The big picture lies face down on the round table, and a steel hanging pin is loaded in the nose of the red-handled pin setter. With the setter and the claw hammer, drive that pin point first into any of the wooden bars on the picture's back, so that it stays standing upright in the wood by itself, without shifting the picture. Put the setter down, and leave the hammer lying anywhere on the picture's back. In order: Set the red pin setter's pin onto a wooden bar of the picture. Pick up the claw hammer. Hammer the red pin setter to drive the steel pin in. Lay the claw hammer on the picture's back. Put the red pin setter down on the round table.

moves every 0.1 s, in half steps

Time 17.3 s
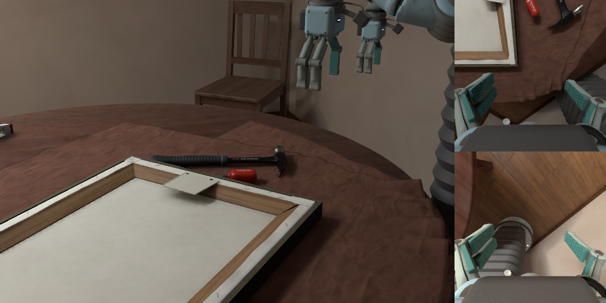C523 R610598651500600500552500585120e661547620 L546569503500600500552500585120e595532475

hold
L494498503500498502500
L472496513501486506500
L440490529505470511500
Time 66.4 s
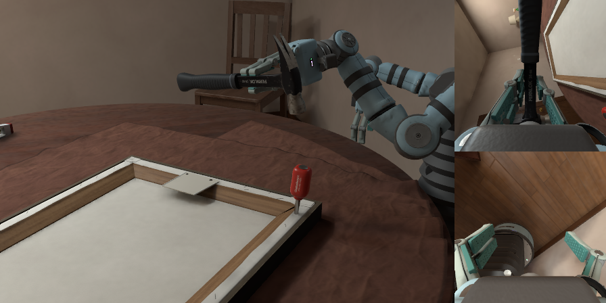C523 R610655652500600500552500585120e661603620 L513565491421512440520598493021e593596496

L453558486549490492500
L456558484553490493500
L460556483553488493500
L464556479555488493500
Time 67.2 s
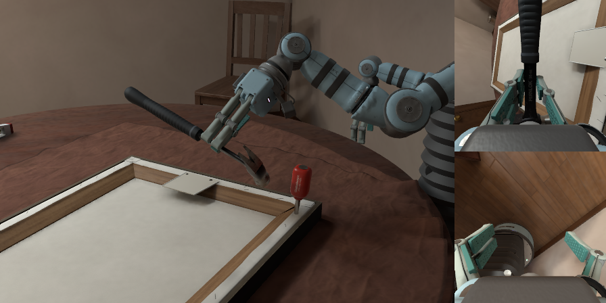C523 R610655651500600500552500585120e661603620 L493593482436566461522565573021e583581488

L486544482553488493500
L488538482553488493500
L488536482553488495500
L490532485549490494500
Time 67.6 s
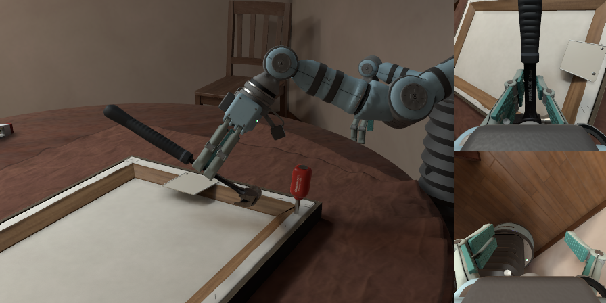C523 R610655651500600500552500585120e661603620 L489604477442580486517528594021e581574482

L493530489541490495500
L497528492531492496500
L499528494522494499500
L498528498514498502500
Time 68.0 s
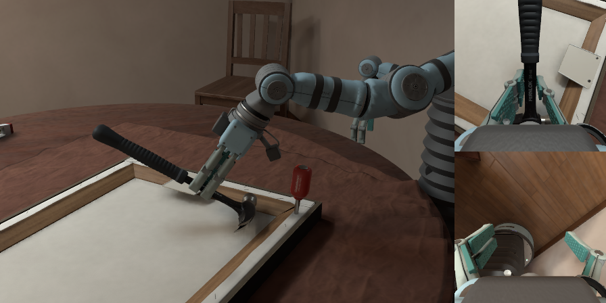C523 R610655651500600500552500585120e661603620 L488612475445583503511503599021e579569481

L498528500505500505500
L496528501501500506500
L494530503503500508500
L496528503503500510500
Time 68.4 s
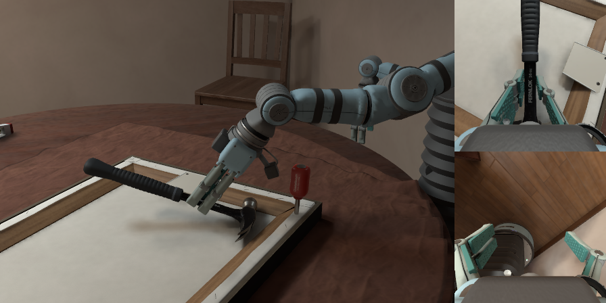C523 R610655651500600500552500585120e661603620 L486619475441581506511501599022e579570482

L498524504503500510500
L499516504501500508500
L500510502501500508500
L502504502
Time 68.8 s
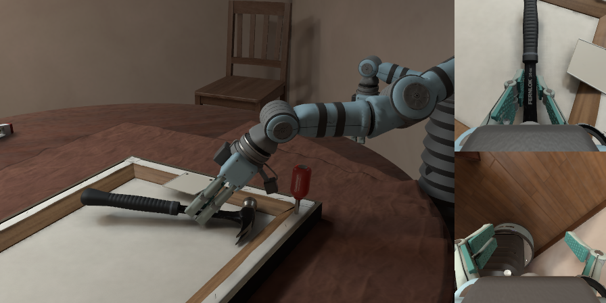C523 R610655651500600500552500585120e661603620 L485624475436577506511501599022e581574482

L502500502502500502522
hold
hold
hold
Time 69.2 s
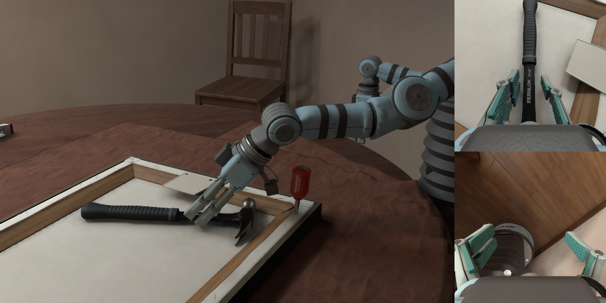C523 R610655652500600500552500585120e661603620 L485624475435576507511500599044e582574481

hold
hold
L500500500
hold
hold
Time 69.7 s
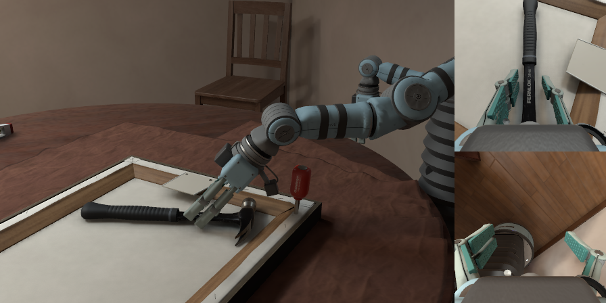C523 R610655651500600500552500585120e661603620 L485624475435576507511500599044e582574481

L500488500500500500516
L500476500
L502462502
L505454505500498500500
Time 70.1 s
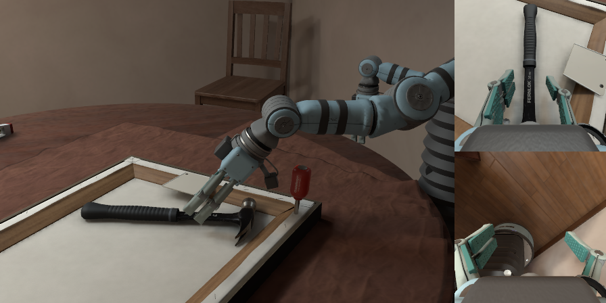C523 R610655651500600500552500585120e661603620 L485619475435576507511501599060e582574480

L509444509500496502500
L514432516498492504500
L521432525497488508500
L530434532497484510500
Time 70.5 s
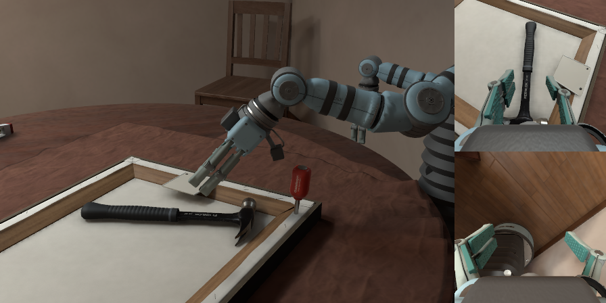C523 R610655651500600500552500585120e661603620 L488606479433574501504503600060e586576474

L539440541498480512500
L548448547496476514500
L558464548494472515500
L565476545493468519500
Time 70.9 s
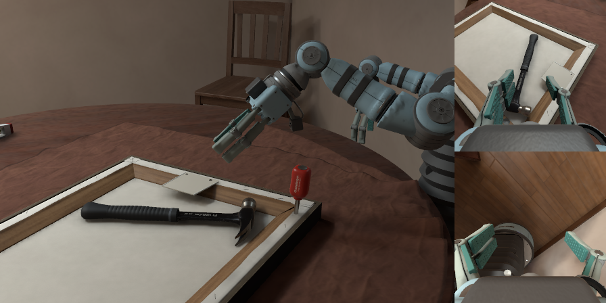C523 R610655651500600500552500585120e661603620 L499595488426566485486506599060e591581472

L570492535493466521500
L577502526493464521500
L581512511493462521500
L583520497493460519500
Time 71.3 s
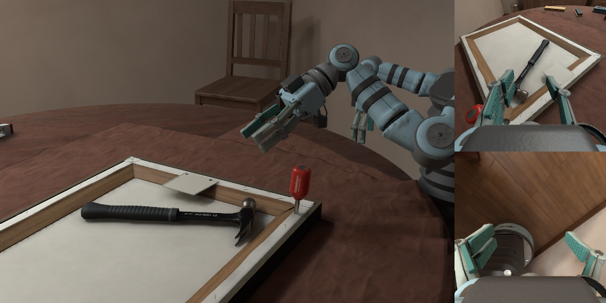C523 R610655652500600500552500585120e661603620 L515594494423552463460506591060e598595480

L589526485491460519500
L588530475491462519500
L582530470491464519500
L571526469492468517500
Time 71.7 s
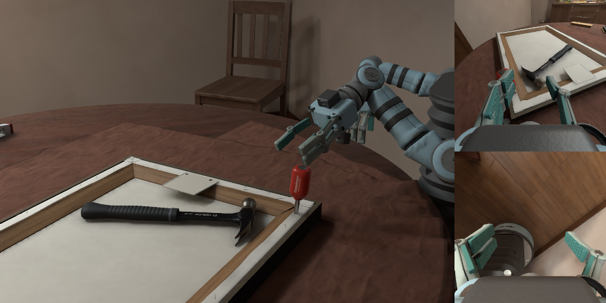C523 R610655652500600500552500585120e661603620 L534600489429538441437502577060e612608487

L556520473494476511500
L541516479495482507500
L522510489498488504500
L508504497
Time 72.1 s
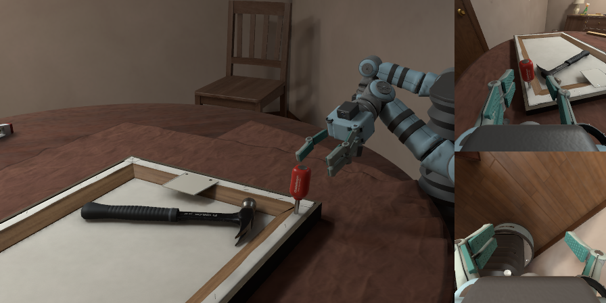C523 R610655651500600500552500585120e661603620 L543603485435532431427500569060e620612489

hold
L500500500
hold
hold
hold
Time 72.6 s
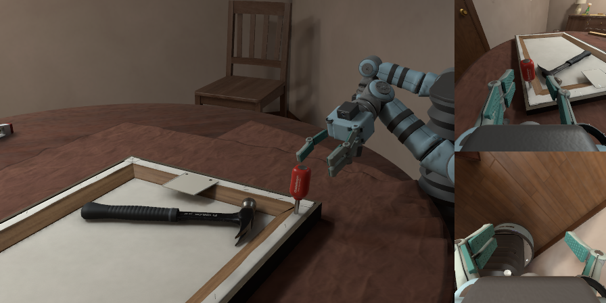C523 R610655652500600500552500585120e661603620 L543603485436532430427500568060e620612489

L500502498
hold
L500500500
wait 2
L493504493
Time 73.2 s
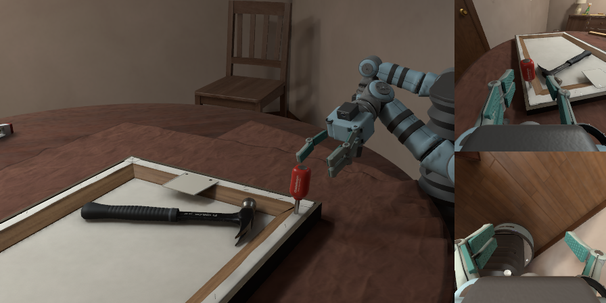C523 R610655652500600500552500585120e661603620 L543603485436532430427500568060e620612489

L486506486500500502500
L480510479
L477512477
L475512475
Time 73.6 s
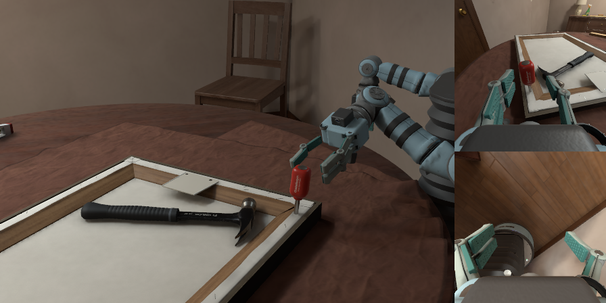C523 R610655651500600500552500585120e661603620 L539605481435531430426500568060e618609484

L475512475
L479510477
L482508482
L488506484
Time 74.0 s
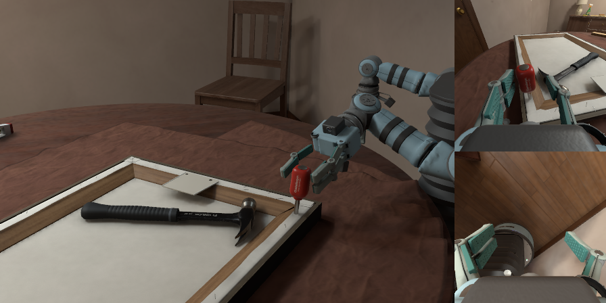C523 R610655651500600500552500585120e661603620 L534608476436531430426500568060e615606479

L491504489
hold
L498500500498500500500
hold
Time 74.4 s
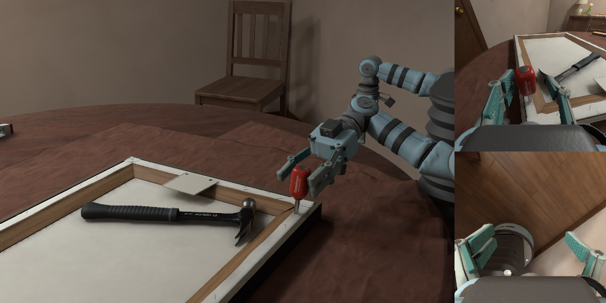C523 R610655651500600500552500585120e661603620 L533608474435531430427500568060e615605478

L500500500500500500460
L502500500500500500460
L502500498500500500460
L500500500500500500460
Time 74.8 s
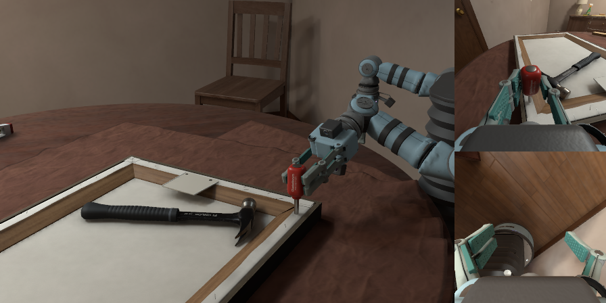C523 R610655651500600500552500585120e661603620 L533608474435531430427500568034e615605478

L500500500500500500490
L500500500500500500490
L500500500500500500490
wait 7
L500494500
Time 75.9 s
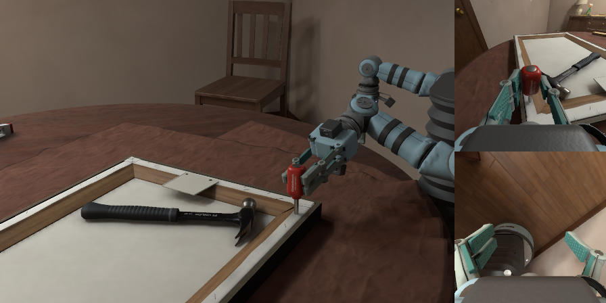C523 R610655652500600500552500585120e661603620 L533608474435531430427500568034e615605478

L500488500
L500480500502500500500
L496476501
L487472508508496499500
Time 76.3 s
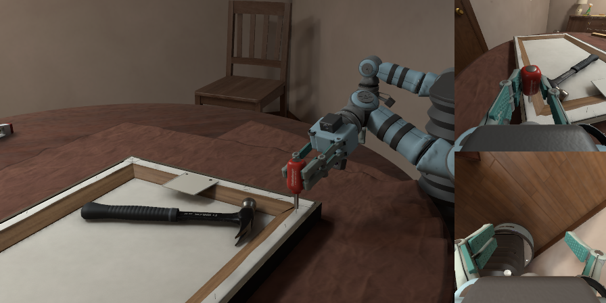C523 R610655651500600500552500585120e661603620 L532605474435531430427500568034e613604477

L476474517517492496500
L465478524527490493500
L455482533535486492500
L448488542541484491500
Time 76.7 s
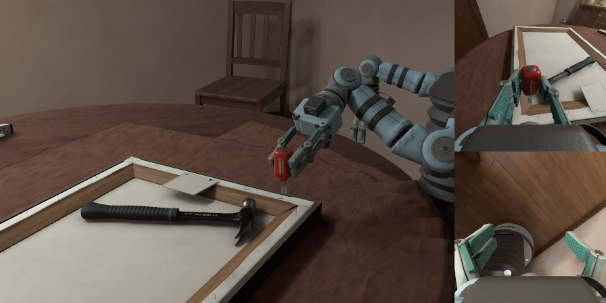C523 R610655651500600500552500585120e661603620 L525600479443547432421491560034e601600485

L445496551548482490500
L451502554552480491500
L454506557554478489500
L462512558554478489500
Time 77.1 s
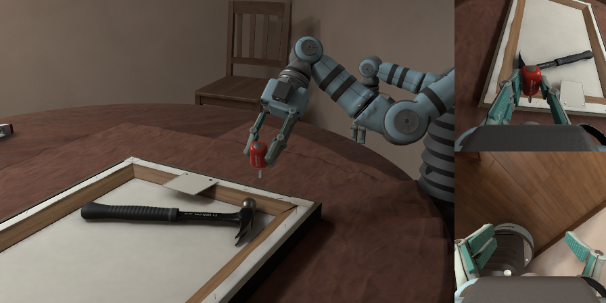C523 R610655652500600500552500585120e661603620 L514601490459574446411480541034e585588499

L472518561552480491500
L482522564552478491500
L488528565552476489500
L495534568550476488500
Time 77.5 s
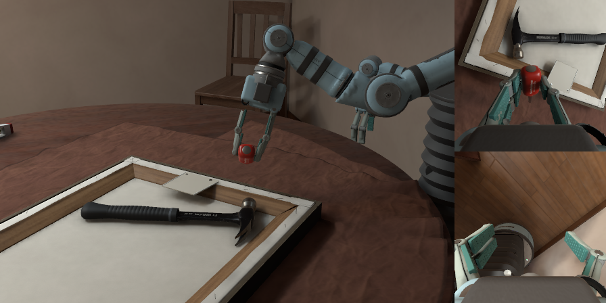C523 R610655651500600500552500585120e661603620 L509606504474592472404478516034e577576506

L503538569550476488500
L511544574552476487500
L515546573550476486500
L517548569546478486500
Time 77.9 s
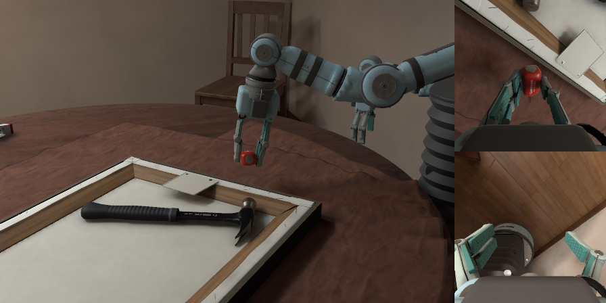C523 R610655652500600500552500585120e661603620 L511615519486599503401486492034e576573506

L518548561542480487500
L516546548534484490500
L514542534525488491500
L509536521515492494500
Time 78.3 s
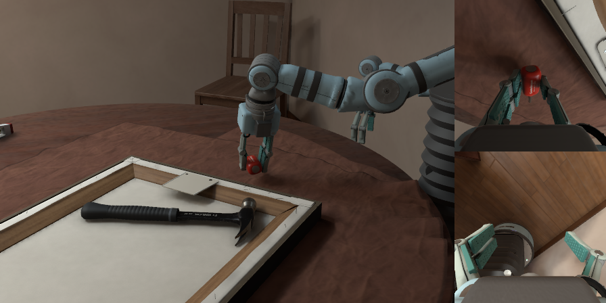C523 R610655652500600500552500585120e661603620 L514624530492596526402498478034e577576505

L507530509506496497500
L504522502502498500500
L500514500
hold
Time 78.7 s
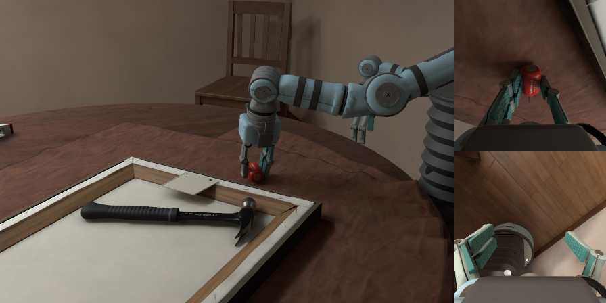C523 R610655652500600500552500585120e661603620 L514629531493595529403500476034e578577505

L500502500500500500518
hold
hold
hold
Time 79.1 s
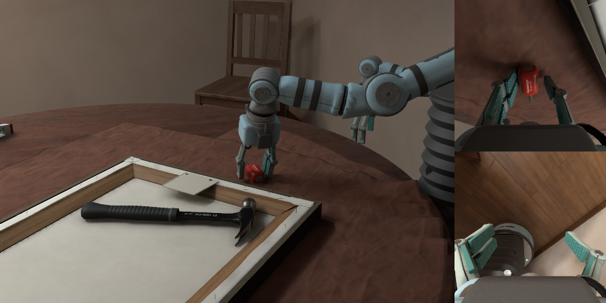C523 R610655652500600500552500585120e661603620 L514629531493595529403500476052e578577506

hold
hold
L502490496
L503480494
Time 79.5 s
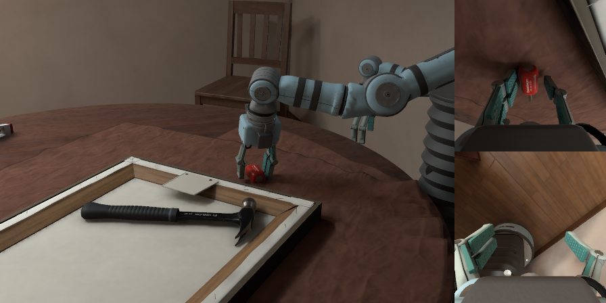C523 R610655652500600500552500585120e661603620 L514628531493595529403500476052e578578505

L505470491
L509460489500500500506
L518452486
L526448487502502498511
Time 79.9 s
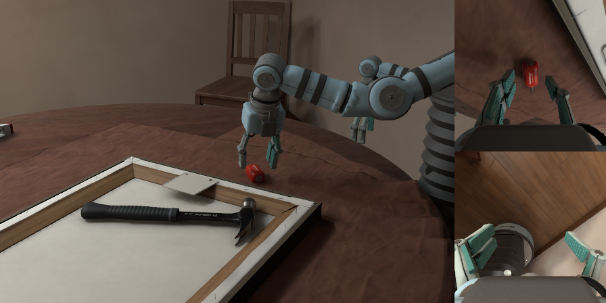C523 R610655652500600500552500585120e661603620 L516620529492595529403499476058e579579501

L532450488
L534454490500500498505
L531464492500500498500
L527474495
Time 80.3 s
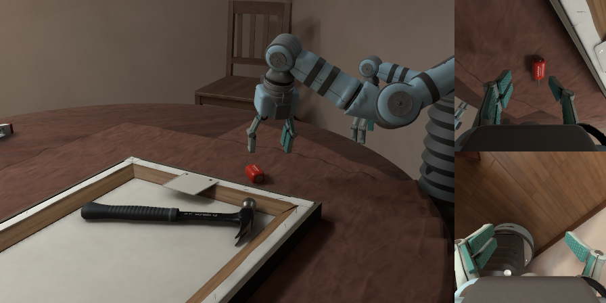C523 R610655652500600500552500585120e661603620 L523611527492595529403499476069e581580495

L516484498
hold
hold
hold
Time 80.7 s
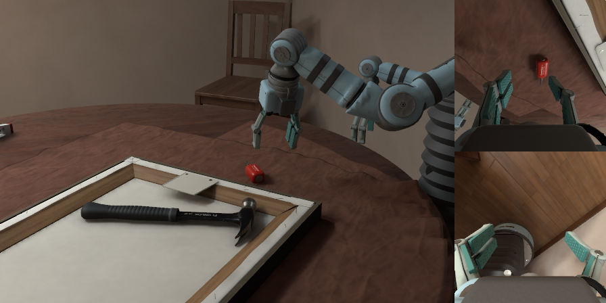C523 R610655652500600500552500585120e661603620 L525609526493595530403500476069e581580494

hold
hold
hold
hold
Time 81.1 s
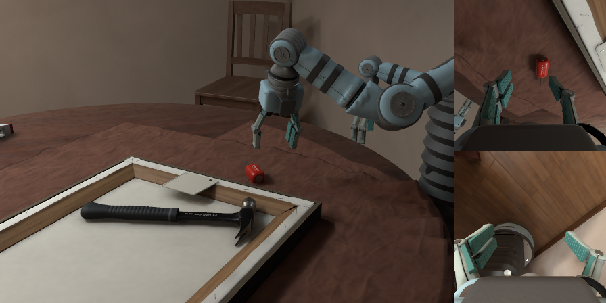C523 R610655651500600500552500585120e661603620 L525609526493595530403500477069e581580494

hold
hold
hold
hold
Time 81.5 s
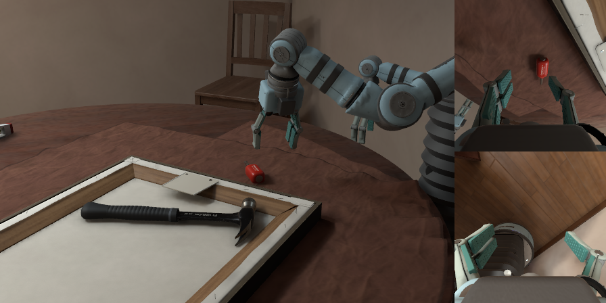C523 R610655651500600500552500585120e661603620 L525609526493595530403500477069e581580494

done
